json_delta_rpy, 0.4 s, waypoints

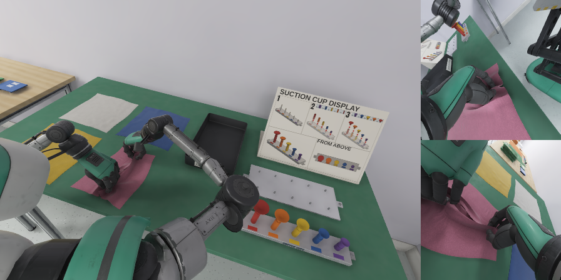R 534 -104 12, 0 1 -100, 37 93 1, 7, tips 17 43 118, 20 58 121, 4 72 123, -13 71 122, -28 73 109. L 393 -35 14, 0 -1 -100, 35 94 -1, 0, tips 16 -45 123, 22 -59 124, 3 -46 124, -12 -50 122, -28 -51 110. Base. Camera -13 -300 619, 74 -11 -67, -4 -99 11

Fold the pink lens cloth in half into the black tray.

{"right": {"position": {"x": -0.4, "y": -0.8, "z": -4.5}, "rotation": {"roll": 0.0, "pitch": 0.1, "yaw": 0.0}, "grip": 0.00, "thumb": {"thumb_x": 2.8, "thumb_y": 20.4, "thumb_z": -8.3}, "index": {"index_x": -0.1, "index_y": -18.8, "index_z": -4.7}, "middle": {"middle_x": 0.0, "middle_y": -15.1, "middle_z": -1.4}, "ring": {"ring_x": 0.0, "ring_y": -12.9, "ring_z": 0.1}, "little": {"little_x": -0.4, "little_y": -13.1, "little_z": 0.0}}, "left": {"position": {"x": -0.3, "y": -0.2, "z": -2.0}, "rotation": {"roll": 0.1, "pitch": 0.1, "yaw": -0.1}, "thumb": {"thumb_x": 4.0, "thumb_y": -34.2, "thumb_z": -20.9}, "index": {"index_x": -2.3, "index_y": 16.6, "index_z": -7.2}, "middle": {"middle_x": 2.8, "middle_y": 8.4, "middle_z": -4.8}, "ring": {"ring_x": 0.1, "ring_y": 0.3, "ring_z": -0.1}, "little": {"little_x": 0.1, "little_y": 0.0, "little_z": 0.0}}, "base": {"forward": 0.1, "left": 0.0, "turn_left": 0.0}}
